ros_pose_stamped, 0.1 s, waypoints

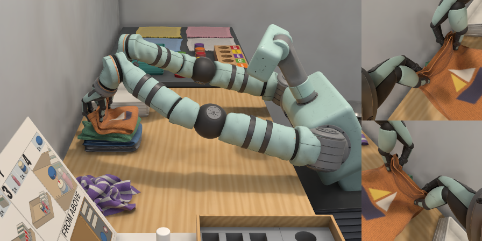R 796 -58 100, -6 15 -99, 98 17 -4, 3, tips 13 32 104, 17 47 105, 4 47 106. L 805 48 100, -8 -14 -99, -95 31 4, 2, tips 15 -33 105, 17 -49 106, 3 -46 105. Base. Camera 563 1362 662, 0 -92 -40, -100 0 0
right_pose: {position: {x: 0.7964, y: -0.0581, z: 0.1001}, orientation: {x: -0.641, y: -0.763, z: -0.039, w: 0.073}}
right_gripper: {position: 0.0028}
right_thumb: {thumb_x: 0.0129, thumb_y: 0.0316, thumb_z: 0.1044}
right_index: {index_x: 0.0169, index_y: 0.0472, index_z: 0.1045}
right_middle: {middle_x: 0.0036, middle_y: 0.0467, middle_z: 0.1059}
left_pose: {position: {x: 0.8047, y: 0.0479, z: 0.1001}, orientation: {x: 0.588, y: -0.805, z: 0.032, w: 0.076}}
left_gripper: {position: 0.0024}
left_thumb: {thumb_x: 0.0153, thumb_y: -0.0325, thumb_z: 0.1049}
left_index: {index_x: 0.0175, index_y: -0.0486, index_z: 0.1062}
left_middle: {middle_x: 0.0028, middle_y: -0.0465, middle_z: 0.1050}
base: {forward: 0.0000, left: 0.0000, turn_left: 0.000}

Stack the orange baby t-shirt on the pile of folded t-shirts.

right_pose: {position: {x: 0.8001, y: -0.0595, z: 0.0898}, orientation: {x: -0.641, y: -0.763, z: -0.039, w: 0.073}}
right_gripper: {position: 0.0000}
right_thumb: {thumb_x: 0.0148, thumb_y: 0.0493, thumb_z: 0.0974}
right_index: {index_x: 0.0172, index_y: 0.0382, index_z: 0.1014}
right_middle: {middle_x: 0.0038, middle_y: 0.0391, middle_z: 0.1025}
left_pose: {position: {x: 0.8093, y: 0.0469, z: 0.0904}, orientation: {x: 0.588, y: -0.805, z: 0.033, w: 0.075}}
left_gripper: {position: 0.0000}
left_thumb: {thumb_x: 0.0147, thumb_y: -0.0507, thumb_z: 0.0975}
left_index: {index_x: 0.0167, index_y: -0.0346, index_z: 0.1008}
left_middle: {middle_x: 0.0033, middle_y: -0.0421, middle_z: 0.1028}
base: {forward: 0.0005, left: -0.0003, turn_left: 0.000}
